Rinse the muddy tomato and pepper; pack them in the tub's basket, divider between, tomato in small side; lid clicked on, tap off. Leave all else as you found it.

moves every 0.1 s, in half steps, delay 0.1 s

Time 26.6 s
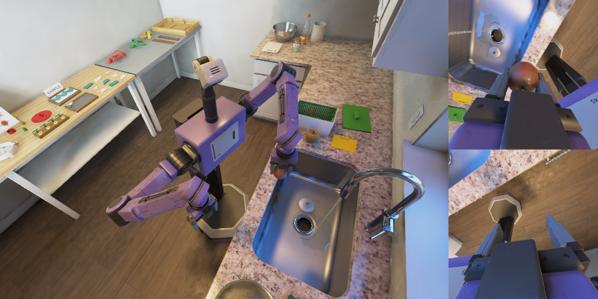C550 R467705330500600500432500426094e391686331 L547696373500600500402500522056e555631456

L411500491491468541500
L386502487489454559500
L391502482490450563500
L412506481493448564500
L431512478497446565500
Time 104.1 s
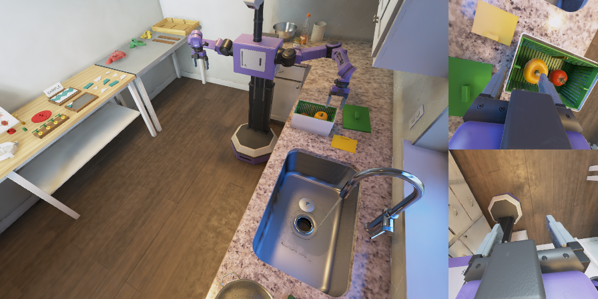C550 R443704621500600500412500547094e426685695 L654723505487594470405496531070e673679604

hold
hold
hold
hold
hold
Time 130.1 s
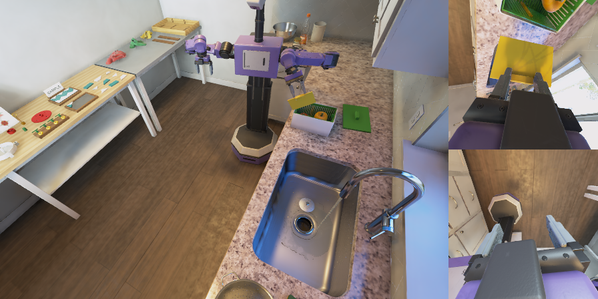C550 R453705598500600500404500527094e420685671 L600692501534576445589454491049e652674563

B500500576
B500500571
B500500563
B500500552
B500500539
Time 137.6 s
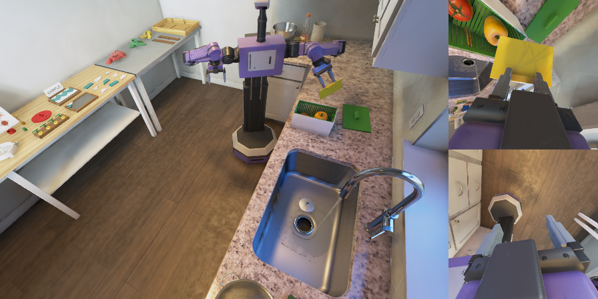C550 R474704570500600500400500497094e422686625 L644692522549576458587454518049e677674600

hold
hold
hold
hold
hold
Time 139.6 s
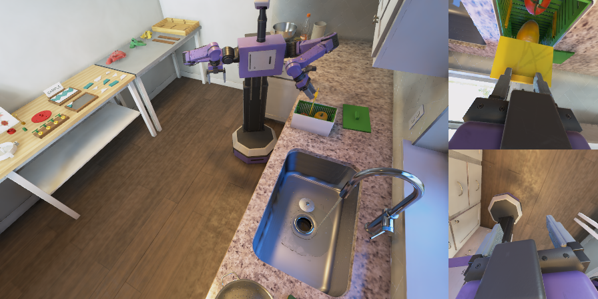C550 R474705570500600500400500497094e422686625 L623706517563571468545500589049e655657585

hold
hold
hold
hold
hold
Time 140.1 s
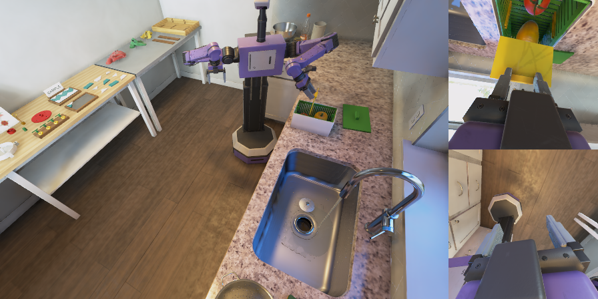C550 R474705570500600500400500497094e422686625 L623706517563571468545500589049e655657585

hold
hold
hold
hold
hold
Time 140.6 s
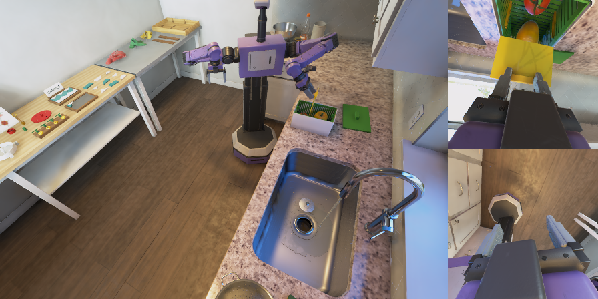C550 R474705570500600500400500497094e422686625 L623706517563571468545500589049e655657585

hold
hold
hold
hold
hold
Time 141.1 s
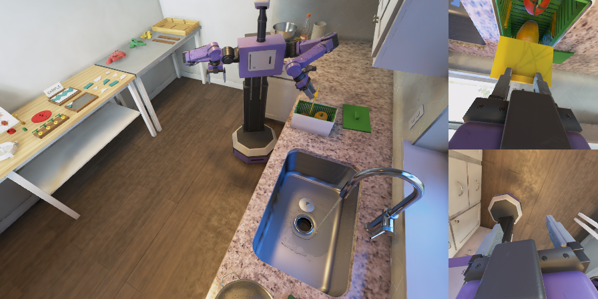C550 R474704570500600500400500497094e422686625 L623706517563571468545500589049e655657585

hold
hold
hold
hold
hold
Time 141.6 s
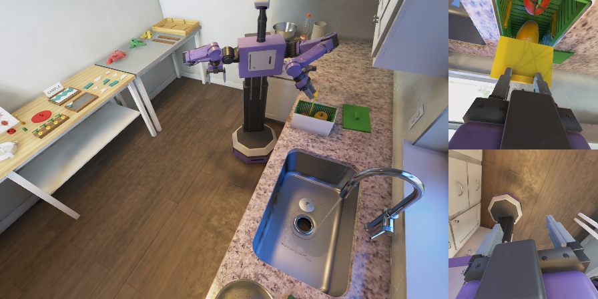C550 R474704570500600500400500497094e422686625 L623706517563571468545500589049e655657585

hold
hold
hold
hold
hold
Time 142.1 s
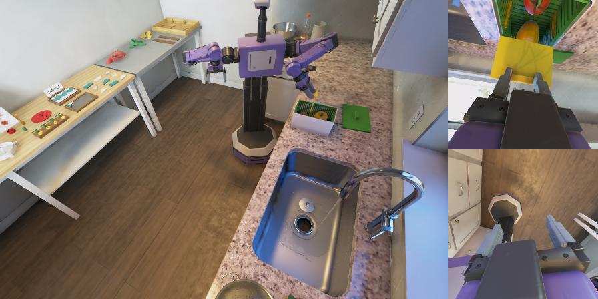C550 R474704570500600500400500497094e422686625 L623706517563571468545500589049e655657585

hold
hold
hold
hold
hold
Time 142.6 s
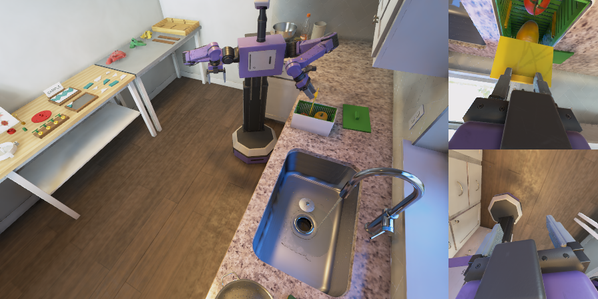C550 R474704570500600500400500497094e422686625 L623706517563571468545500589049e655657585

hold
hold
hold
hold
hold
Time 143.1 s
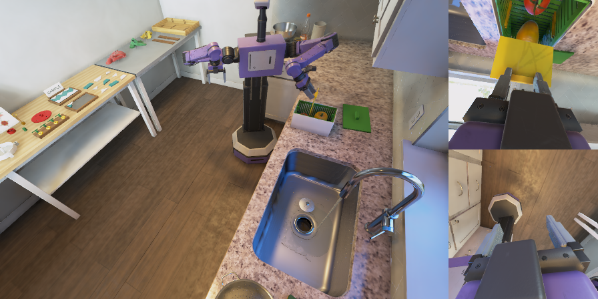C550 R474704570500600500400500497094e422686625 L623706517563571468545500589049e655657585

hold
hold
hold
hold
hold
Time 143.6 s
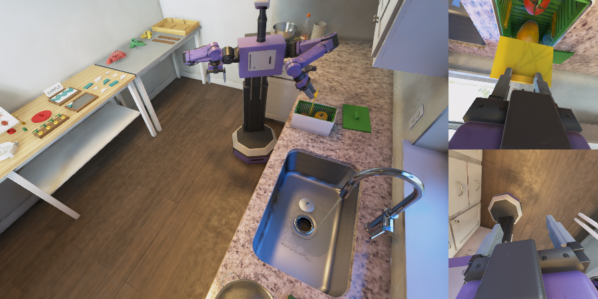C550 R474704570500600500400500497094e422686625 L623706517563571468545500589049e655657585

hold
hold
hold
hold
hold
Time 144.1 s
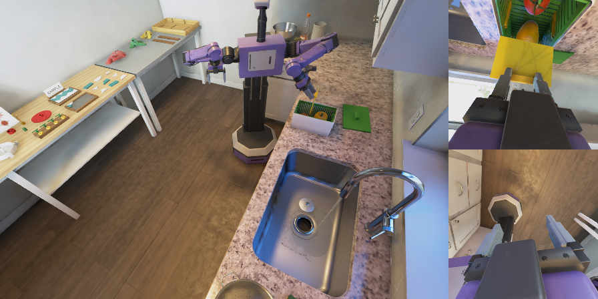C550 R474704570500600500400500497094e422686625 L623706517563571468545500589049e655657585

hold
hold
hold
hold
hold
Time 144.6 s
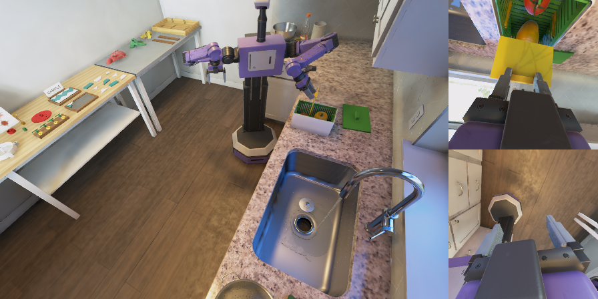C550 R474704570500600500400500497094e422686625 L623706517563571468545500589049e655657585

hold
hold
hold
hold
hold
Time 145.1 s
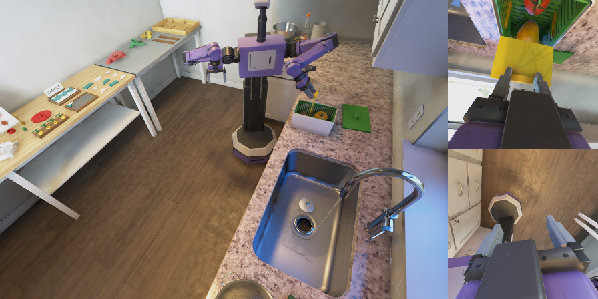C550 R474704570500600500400500497094e422686625 L623706517563571468545500589049e655657585

hold
hold
hold
hold
hold
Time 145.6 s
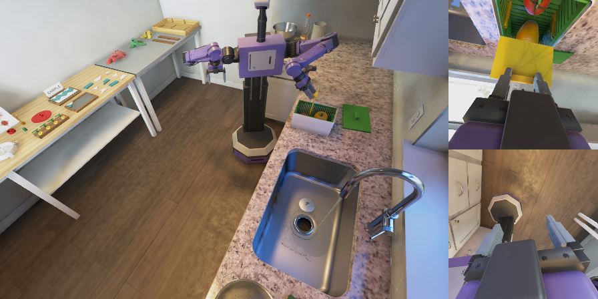C550 R474704570500600500400500497094e422686625 L623706517563571468545500589049e655657585

hold
hold
hold
hold
hold
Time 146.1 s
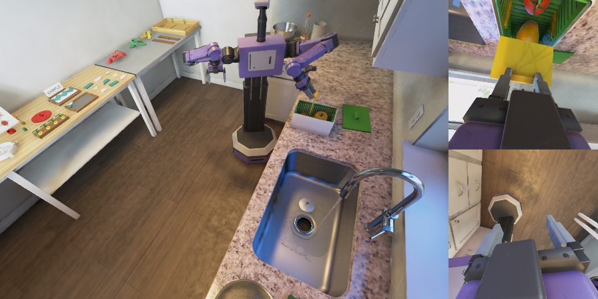C550 R474704570500600500400500497094e422686625 L623706517563571468545500589049e655657585

hold
hold
hold
hold
hold
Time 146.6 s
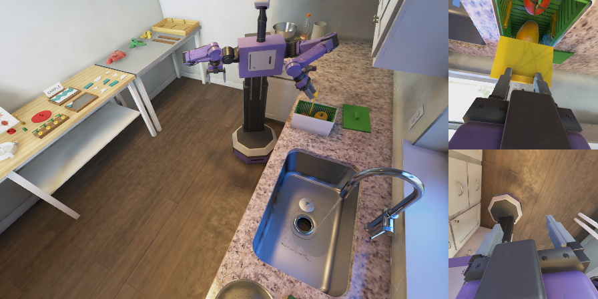C550 R474704570500600500400500497094e422686625 L623706517563571468545500589049e655657585

hold
hold
hold
hold
hold
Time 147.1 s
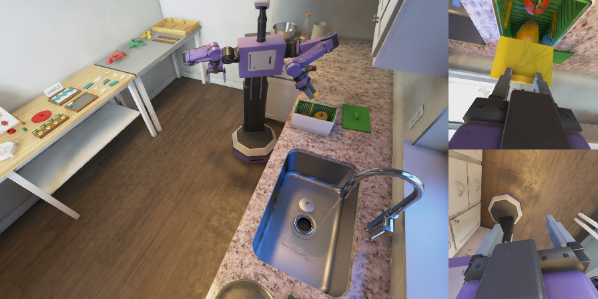C550 R474704570500600500400500497094e422686625 L623706517563571468545500589049e655657585

hold
hold
hold
hold
hold
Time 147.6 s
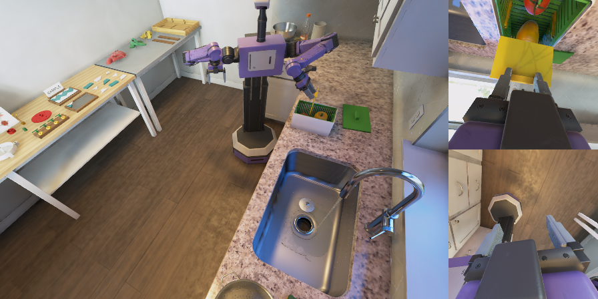C550 R474704570500600500400500497094e422686625 L623706517563571468545500589049e655657585

hold
hold
hold
hold
hold
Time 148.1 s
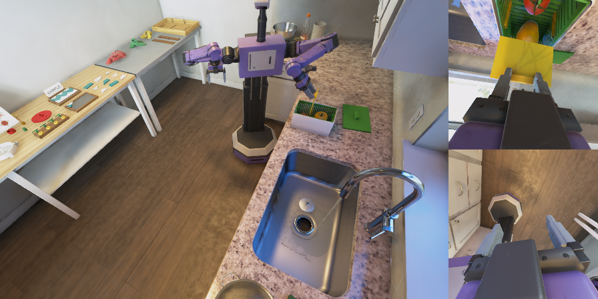C550 R474704570500600500400500497094e422686625 L623706517563571468545500589049e655657585

hold
hold
hold
hold
hold
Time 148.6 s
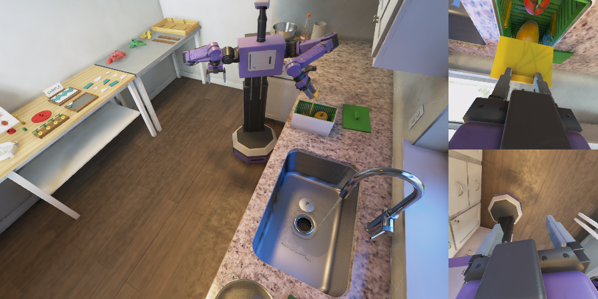C550 R474704570500600500400500497094e422686625 L623706517563571468545500589049e655657585

hold
hold
hold
hold
hold
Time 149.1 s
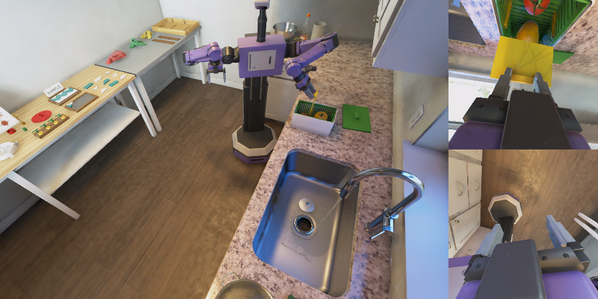C550 R474704570500600500400500497094e422686625 L623706517563571468545500589049e655657585

hold
hold
hold
hold
hold
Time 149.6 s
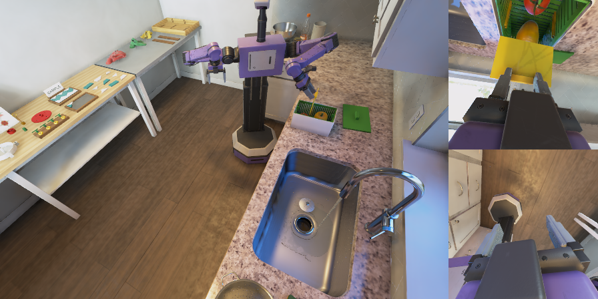C550 R474704570500600500400500497094e422686625 L623706517563571468545500589049e655657585

hold
hold
hold
hold
hold
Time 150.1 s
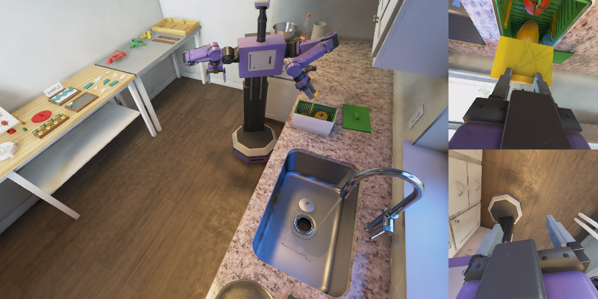C550 R474704570500600500400500497094e422686625 L623706517563571468545500589049e655657585

hold
hold
hold
hold
L508514500498498499500
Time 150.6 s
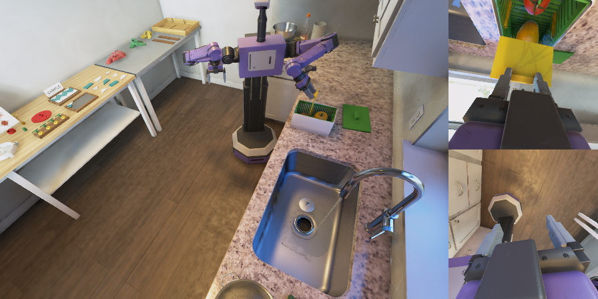C550 R474704570500600500400500497094e422686625 L623706517563571468545500589049e655657585

L514528502498498501500
L514542502
L508546500
L502544501
L500538500
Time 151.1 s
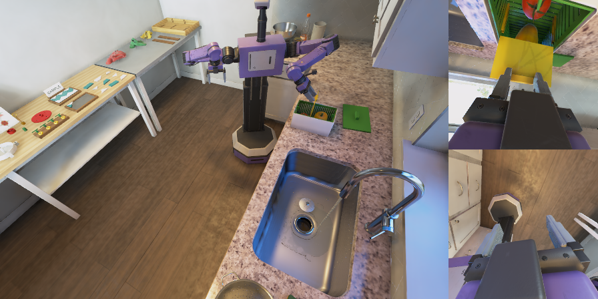C550 R474704570500600500400500497094e422686625 L626712517563571468544501590049e656659585

L498524501
hold
hold
hold
hold
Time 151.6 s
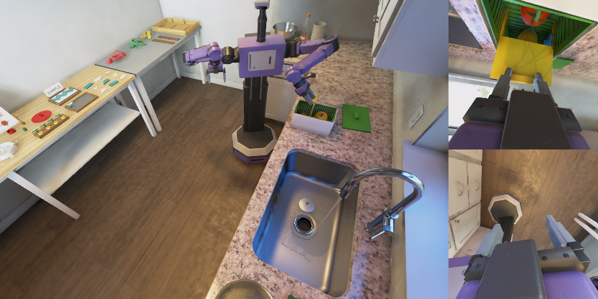C550 R474704570500600500400500497094e422686625 L625716517563571468544501590049e656661584

hold
hold
hold
hold
hold
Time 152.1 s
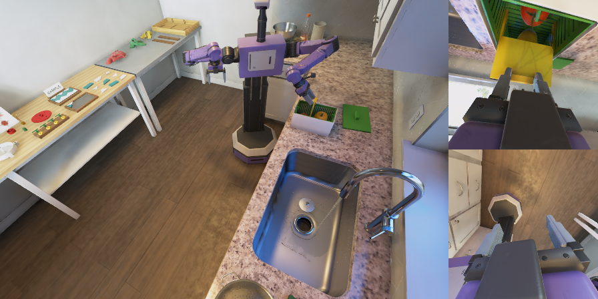C550 R474704570500600500400500497094e422686625 L625716517563571468544501590049e656661584

L500526500e502518492
L500552500e502532486
L500574500
L500576500
L500570500
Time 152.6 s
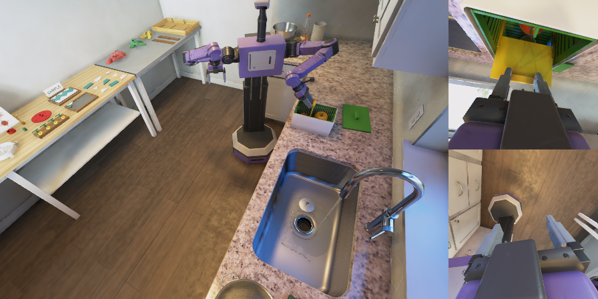C550 R474705570500600500400500497094e422686625 L625725517563571468544501590049e657665582

L499560502500500500500
L499548502
L499538502e498522491
L500524500
hold
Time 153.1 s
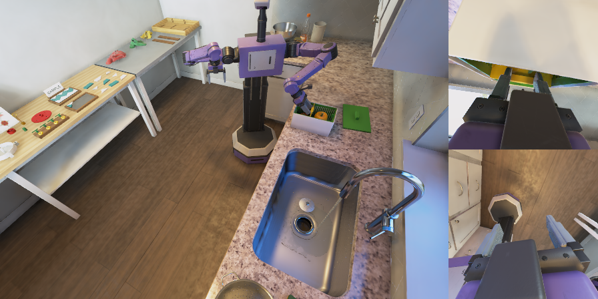C550 R474704570500600500400500497094e422686625 L625736517563571468544501590049e656670580

hold
hold
hold
hold
hold
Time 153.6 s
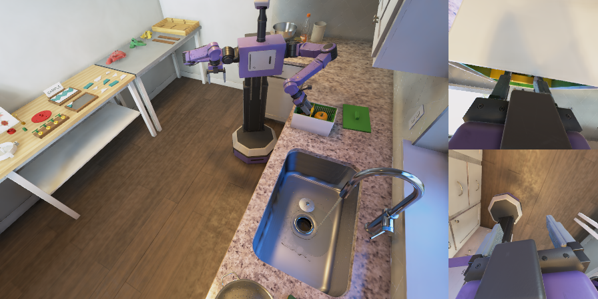C550 R474704570500600500400500497094e422686625 L625736517564570468544501590049e656671579

hold
hold
hold
hold
hold
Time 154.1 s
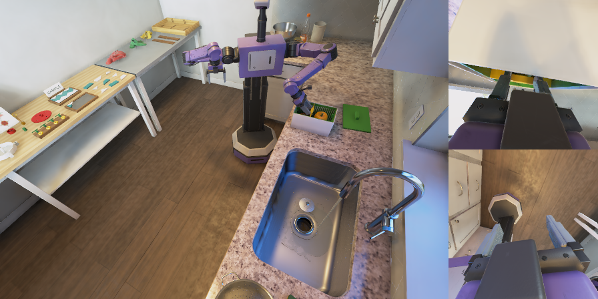C550 R474704570500600500400500497094e422686625 L625736517564570468544501590049e656671579

hold
hold
hold
hold
hold
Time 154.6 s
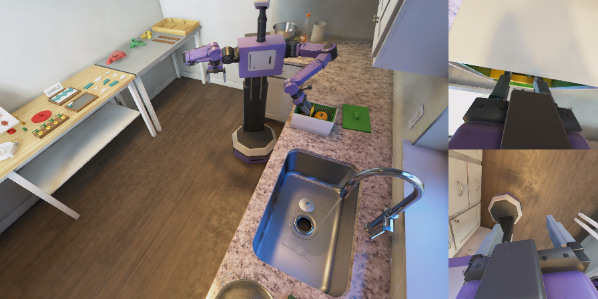C550 R474704570500600500400500497094e422686625 L625736517564570468544501590049e656671579

hold
hold
hold
hold
hold
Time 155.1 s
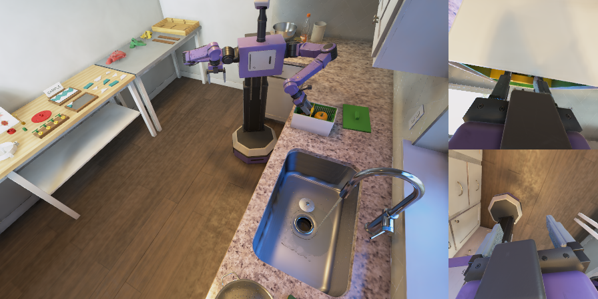C550 R474704570500600500400500497094e422686625 L625736517564570468544501590049e656671579

hold
hold
hold
hold
hold
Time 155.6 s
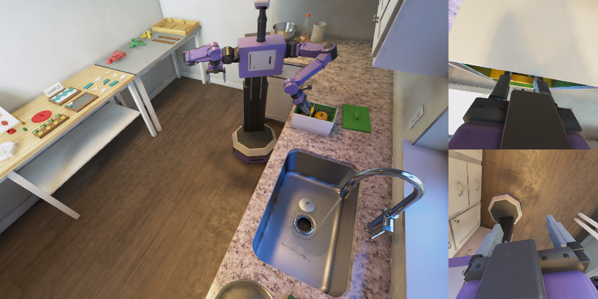C550 R474704570500600500400500497094e422686625 L625736517564570468544501590049e656671579

hold
hold
hold
hold
hold
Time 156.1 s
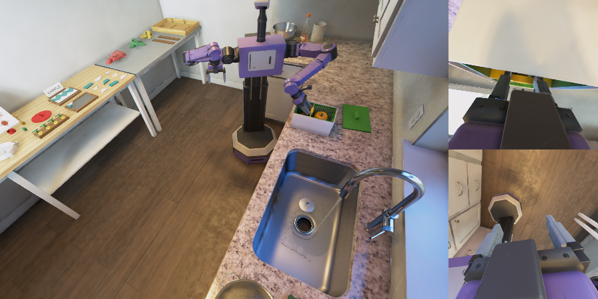C550 R474704570500600500400500497094e422686625 L625736517564570468544501590049e656671579

hold
hold
hold
hold
hold
